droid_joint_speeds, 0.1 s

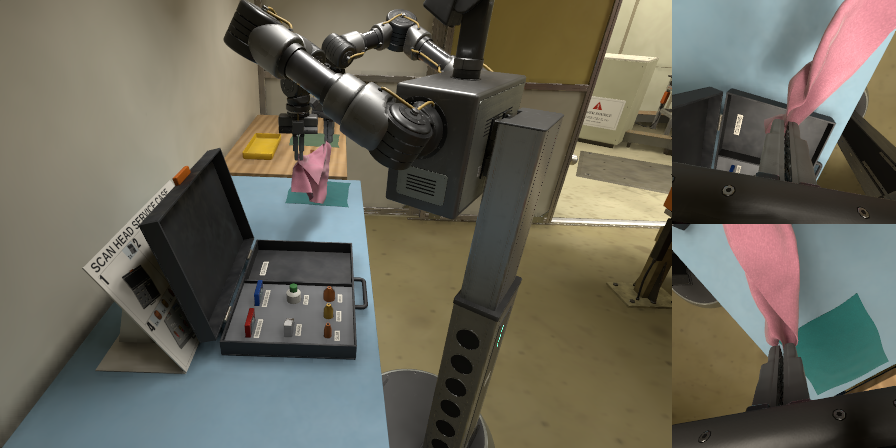R joints 117 14 -113 98 -71 24 70, 526 -118 295, 0 1 -100, 98 22 0, 2. L joints 117 12 -109 106 -70 22 134, 480 88 297, 0 0 -100, -76 -64 0, 3. Torso joints 850. Base. Camera -294 965 697, 51 -72 -47, -80 -60 3

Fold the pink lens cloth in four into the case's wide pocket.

[-0.14, -0.23, -0.22, -0.84, 0.00, 0.18, -0.53, 1.00, -0.13, -0.19, -0.22, -0.80, -0.01, 0.13, -0.67, 0.96, 0.000, 0.000, 0.000, 0.00]
